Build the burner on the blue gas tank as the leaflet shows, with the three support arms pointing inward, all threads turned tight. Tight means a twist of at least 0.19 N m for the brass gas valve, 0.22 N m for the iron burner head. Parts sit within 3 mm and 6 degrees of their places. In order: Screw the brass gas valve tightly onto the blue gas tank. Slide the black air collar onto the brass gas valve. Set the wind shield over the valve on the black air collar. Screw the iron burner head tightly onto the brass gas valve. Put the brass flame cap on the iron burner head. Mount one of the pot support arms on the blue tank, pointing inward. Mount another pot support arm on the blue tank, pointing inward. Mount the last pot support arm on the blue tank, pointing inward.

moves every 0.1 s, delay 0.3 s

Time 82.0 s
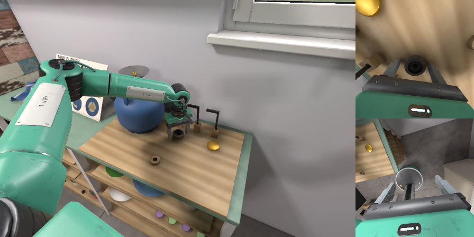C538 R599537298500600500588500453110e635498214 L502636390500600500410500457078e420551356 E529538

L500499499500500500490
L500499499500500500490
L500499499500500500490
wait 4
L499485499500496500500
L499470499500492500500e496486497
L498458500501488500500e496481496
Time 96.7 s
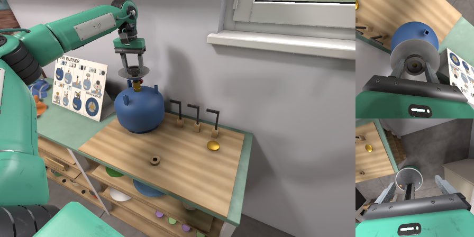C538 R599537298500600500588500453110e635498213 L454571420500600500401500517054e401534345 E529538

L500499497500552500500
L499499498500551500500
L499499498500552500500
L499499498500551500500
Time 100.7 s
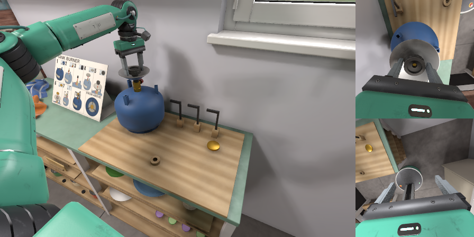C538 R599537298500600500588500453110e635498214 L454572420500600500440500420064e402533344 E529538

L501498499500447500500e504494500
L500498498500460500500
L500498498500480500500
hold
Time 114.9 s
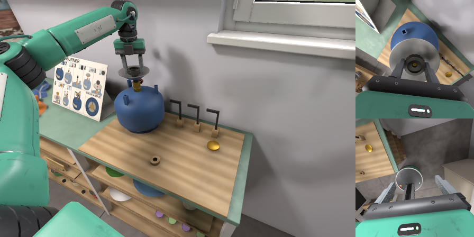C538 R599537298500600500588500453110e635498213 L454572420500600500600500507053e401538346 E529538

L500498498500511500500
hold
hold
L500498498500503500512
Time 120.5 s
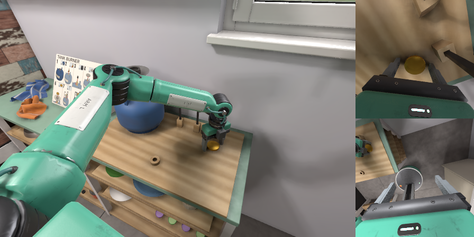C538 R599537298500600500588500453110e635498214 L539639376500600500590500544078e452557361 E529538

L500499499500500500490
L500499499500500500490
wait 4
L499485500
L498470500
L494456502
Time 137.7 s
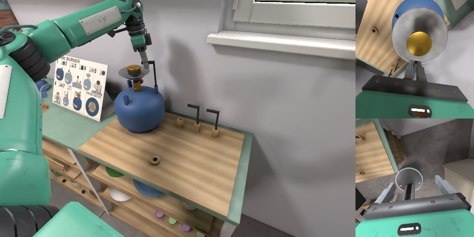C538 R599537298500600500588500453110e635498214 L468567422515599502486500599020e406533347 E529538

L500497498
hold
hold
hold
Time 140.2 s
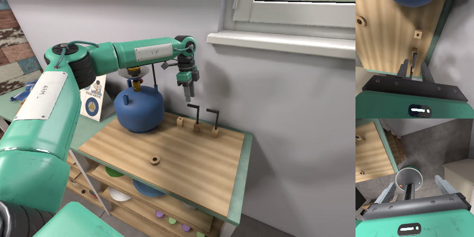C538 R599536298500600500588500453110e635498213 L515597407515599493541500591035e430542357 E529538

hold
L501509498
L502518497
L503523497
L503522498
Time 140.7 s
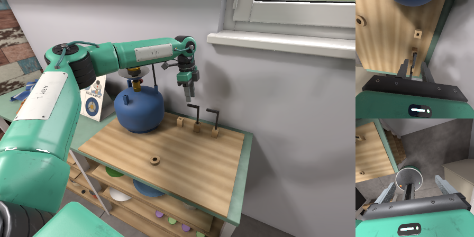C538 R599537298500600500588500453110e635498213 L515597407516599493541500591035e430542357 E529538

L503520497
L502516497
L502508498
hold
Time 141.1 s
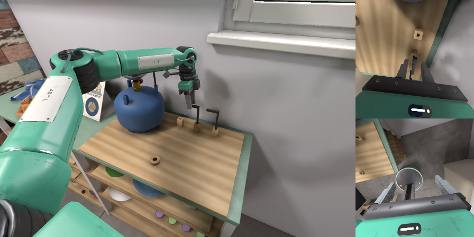C538 R599537298500600500588500453110e635498213 L516607406515599493541500591035e431546358 E529538

hold
L499498499500500499465
hold
hold
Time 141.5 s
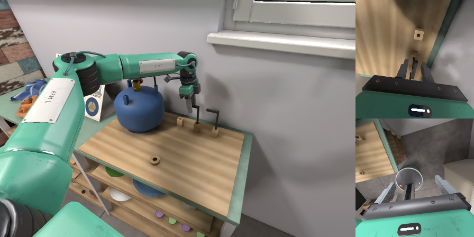C538 R599537298500600500588500453110e635498213 L517610406515599493541500591035e431548359 E529538

hold
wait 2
L500487499
L500473499500501500500
L499463498
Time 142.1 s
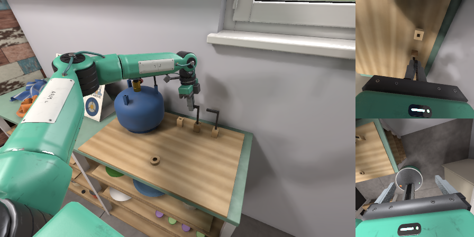C538 R599537298500600500588500453110e635498214 L517610406516598493541500591008e431548359 E529538

L497462498500503500500e502483497
L490467497500509500500
L482473495500516501500
L476477494500519501500
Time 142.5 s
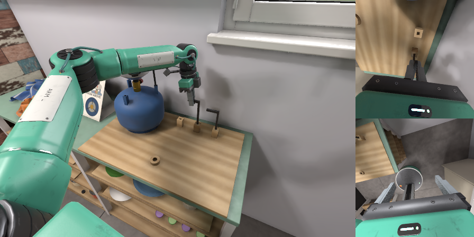C538 R599537298500600500588500453110e635498213 L517601406516598492542500591008e430544358 E529538

L474479494500519500500
L473479494500519500500
L473480495500518500500
L473480495500518500500
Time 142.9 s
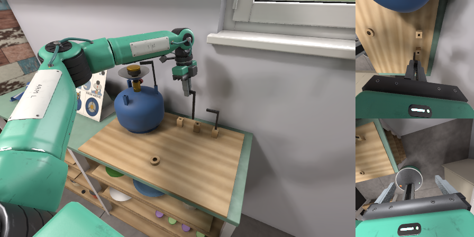C538 R599537298500600500588500453110e635498213 L509588404513599489562500578008e425539356 E529538

L473481496500518500500
L473481496501519501500
L473481497501519501500
L473480497500519500500
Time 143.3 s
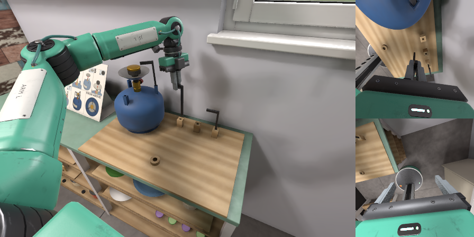C538 R599537298500600500588500453110e635498213 L499581403510599487579500561008e419538354 E529538

L473481498500518500500e491494495
L473481499500518500500
L472481500500519501500
L472481500501519501500e492494495
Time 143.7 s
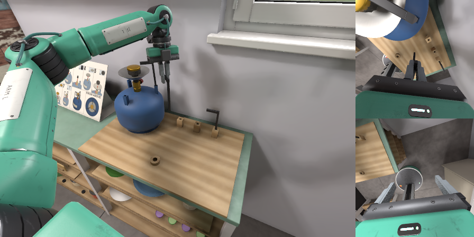C538 R599537298500600500588500453110e635498214 L487573402506599485593500536008e413537351 E529538

L473481500501518500500e492488493
L473481501500518500500e493486492
L473481501500519500500e494484491
L474481502500519500500e495489493
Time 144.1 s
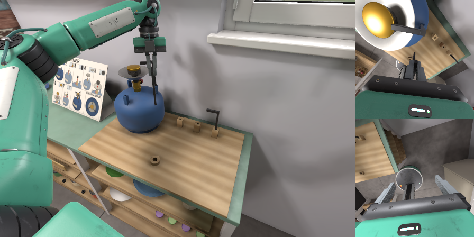C538 R599537298500600500588500453110e635498213 L475566402501599485600500509008e409534348 E529538

L474482503501518500500e496489494
L475483503501517500500e496488493
L479485502500514501500
L488491501500508501500
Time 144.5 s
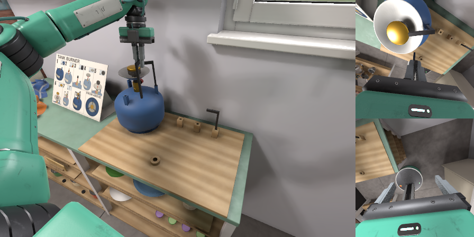C538 R599537298500600500588500453110e635498214 L464558403498599485598500481008e405529345 E529538

L496497500500503500500
L500499499
hold
hold
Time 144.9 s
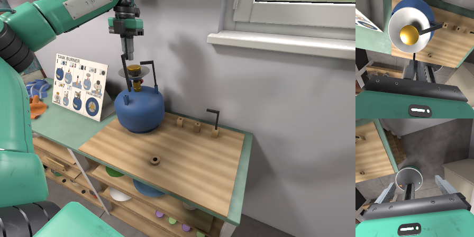C538 R599537298500600500588500453110e635498214 L455553405494599486593500462008e403526342 E529538

hold
hold
L501498498
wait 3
L500499498
hold
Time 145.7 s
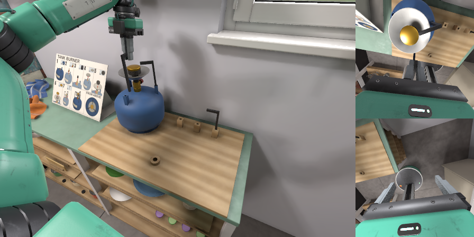C538 R599537298500600500588500453110e635498214 L455553404495599486592500462008e403526342 E529538

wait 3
L492503502
L484508505500499501500
L484508506
L490505503
L495504501
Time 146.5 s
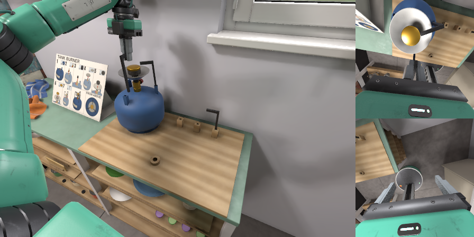C538 R599537298500600500588500453110e635498214 L453554405494599486592500462008e402526342 E529538

L499505499
L501505498
L500504498
L500504498
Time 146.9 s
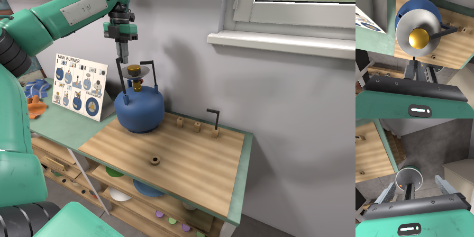C538 R599537298500600500588500453110e635498214 L449557407494599486593500462008e400528342 E529538

L501504498
hold
hold
hold
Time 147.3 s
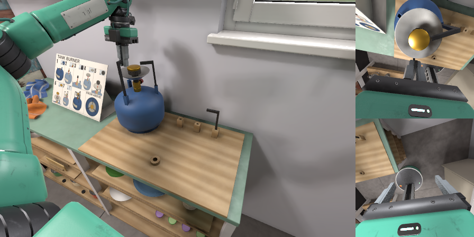C538 R599537298500600500588500453110e635498214 L449560407494599486593501462008e399530342 E529538

L500505498
L500512499
L500514499
L500510498
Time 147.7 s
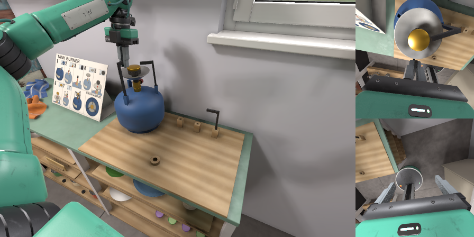C538 R599537298500600500588500453110e635498214 L449561407494599486593501462008e399530342 E529538

L500505498
hold
hold
hold
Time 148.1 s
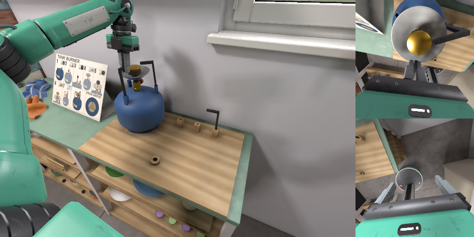C538 R599537298500600500588500453110e635498214 L449566407494599486593501462008e398532342 E529538

L501500498
L500502498e501498500
hold
L500502499
hold
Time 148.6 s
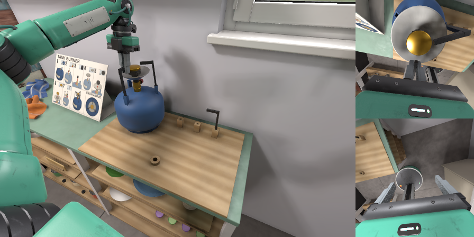C538 R599537298500600500588500453110e635498214 L449566407494599486593501462008e398532342 E529538

hold
L500501499500500500518
L500500498
hold
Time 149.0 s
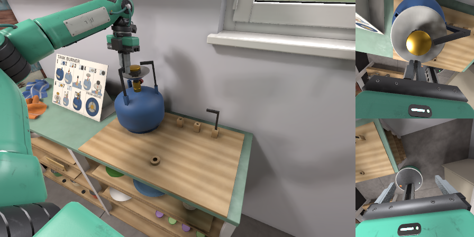C538 R599537298500600500588500453110e635498214 L449567407494599486593501462008e398532342 E529538

hold
L500498499
L500498499
hold
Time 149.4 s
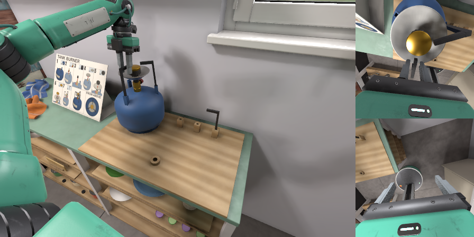C538 R599537298500600500588500453110e635498214 L449567407493599486593501462026e398532342 E529538

hold
L501485500
L504471502500499500500
L514467501500493500500
L524472499500486500503
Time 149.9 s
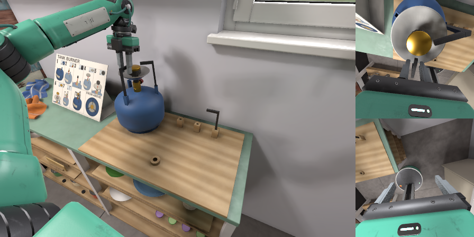C538 R599537298500600500588500453110e635498214 L449566407493599486593501462026e398532342 E529538

L534485496500482500500
L541499493500481499500e520492507
L543510492500481499500
L542513492500481499500
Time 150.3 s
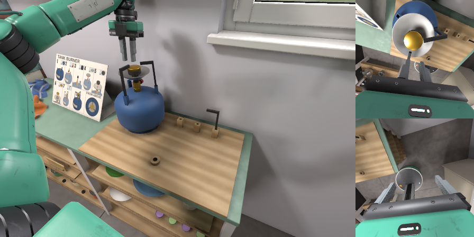C538 R599537298500600500588500453110e635498214 L458554408496599485598500479029e407526345 E529538

L541517492500480499500
L540518493500480499500
L539519493500481499500
L539520493500481499503e518500506
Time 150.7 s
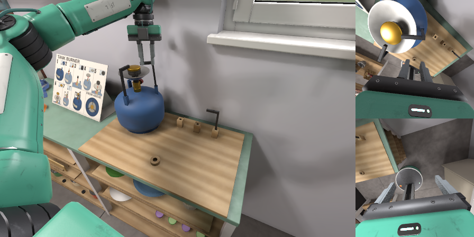C538 R599537298500600500588500453110e635498214 L476560405502599484600499508029e413525347 E529538

L539521493500480499500
L538521493500480499500
L537522493500481499500
L537523493501481499500
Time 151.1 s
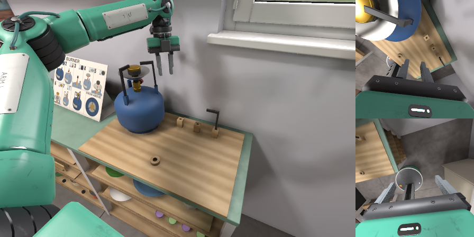C538 R599537298500600500588500453110e635498214 L491568403506599485594499533032e418526349 E529538

L536523494501481499500
L536523494501481499500
L536523494501481499500e523502505
L536524494500481499503e524501504
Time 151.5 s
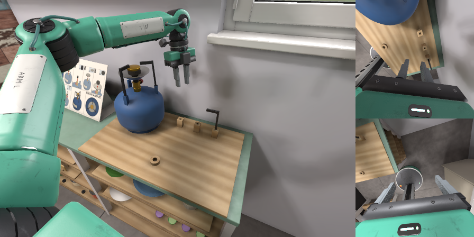C538 R599537298500600500588500453110e635498214 L508578401511599488581498559032e425527352 E529538

L536524494500481499500
L534523494501481499500
L529519495501484499500
L522515496501488499500
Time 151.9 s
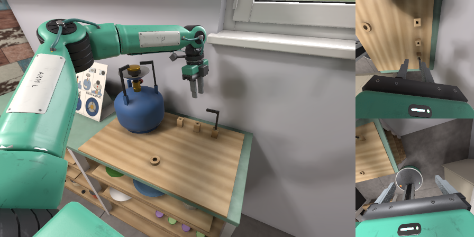C538 R599537298500600500588500453110e635498214 L523589399515599492561497579035e434528354 E529538

L511508497500493499500
L502501498
hold
hold
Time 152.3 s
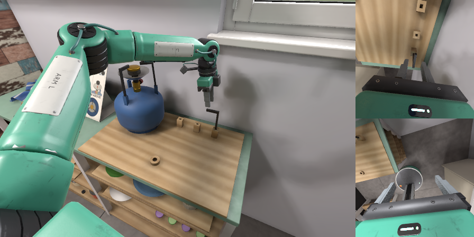C538 R599537298500600500588500453110e635498213 L535597397517598496542496591035e444530356 E529538

L500499500
hold
L501504499
L502513498
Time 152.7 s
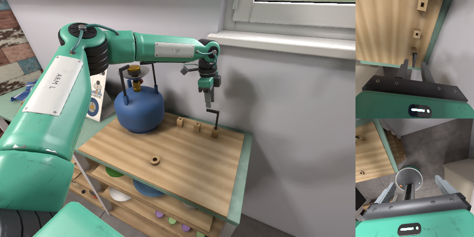C538 R599537298500600500588500453110e635498213 L535597397518598496542496591035e444530356 E529538

L503521498
L503523498501499500500
L503521499
L502518498500500500500
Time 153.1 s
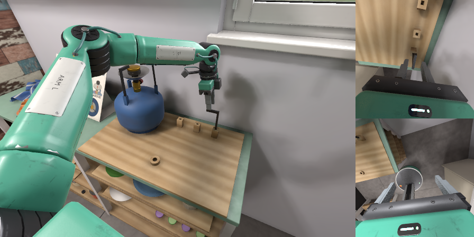C538 R599537298500600500588500453110e635498214 L536601397518598496542496591035e444531357 E529538

L501511499
L500504499
L500500499
L500499498500500500465
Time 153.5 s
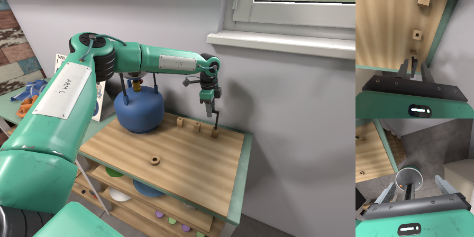C538 R599537298500600500588500453110e635498213 L537610397517598497541496591035e446536358 E529538

hold
L499499499
hold
hold
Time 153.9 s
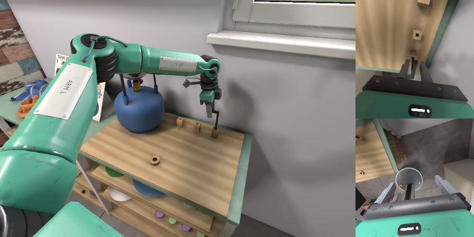C538 R599537298500600500588500453110e635498214 L538610397517598497541496591018e446536358 E529538

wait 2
L499486500e502493498
L499472500e502486496
L499462499
L498462499
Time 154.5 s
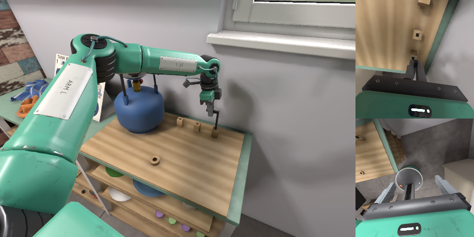C538 R599537298500600500588500453110e635498214 L538610397517598496541496591008e446536358 E529538

L491465500501496500500
L483471500500491500500
L480475501500486500500
L480476502500483501500
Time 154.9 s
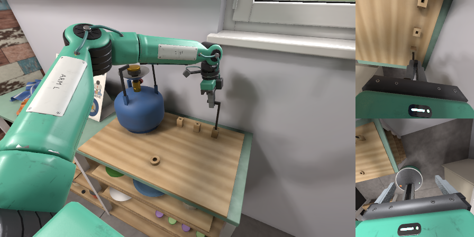C538 R599537298500600500588500453110e635498214 L537597397517598497541496591008e446530356 E529538

L479477503500481501500
L479477504500480501500e488485492
L478477505500480501500
L479477505500481500500
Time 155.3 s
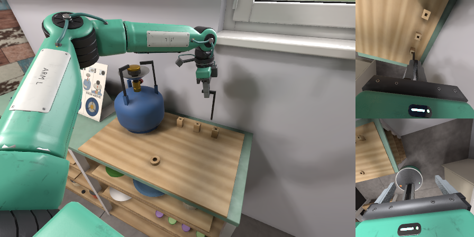C538 R599537298500600500588500453110e635498213 L530586398517599501523495597008e439524353 E529538

L479478506499481500500
L478478507499481501500
L478479507500481501500
L479479507500481501500
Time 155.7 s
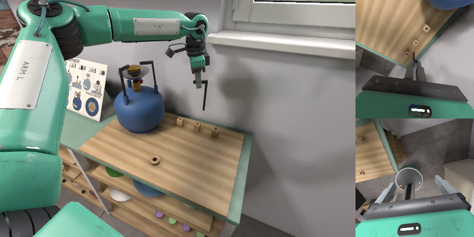C538 R599537298500600500588500453110e635498214 L521577400515599505494496600008e432518350 E529538

L478479508500480501500
L478479509500480500500
L478480510500481500500e494501499
L478480511499481501500
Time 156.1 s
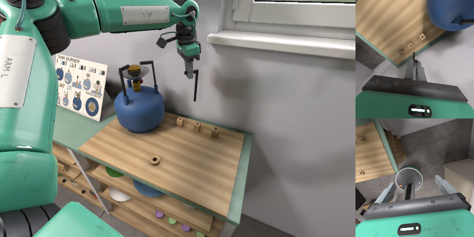C538 R599537298500600500588500453110e635498214 L512568403513599508466497594008e427514347 E529538

L478482511499481501500
L479482511500481500500
L479482512500481500500
L478482513500481500500
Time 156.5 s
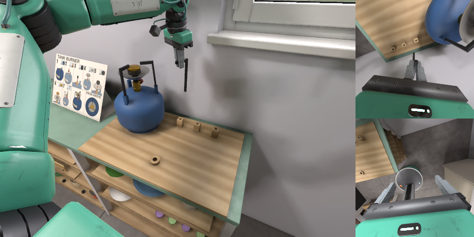C538 R599537298500600500588500453110e635498214 L502559408509599510440497580008e424513345 E529538

L478483513499481500500e502501502
L478484514499481500500e503504504
L478486515500481501500
L478486516500480501500
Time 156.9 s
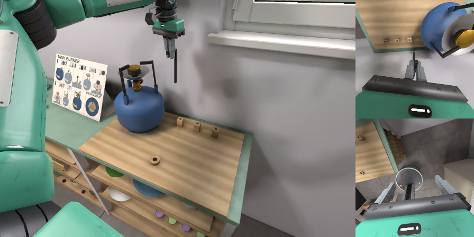C538 R599537298500600500588500453110e635498214 L493552414506599512420498560008e423511343 E529538

L478486515500481500500
L478488515500481500500
L478490517500481500500
L478491517499481500500
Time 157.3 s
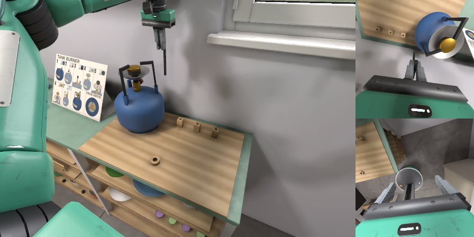C538 R599537298500600500588500453110e635498213 L483546421502599512406498534008e424511344 E529538

L477493517499481500500
L476496517500481500500
L475499515500481500500
L475502513500481500500
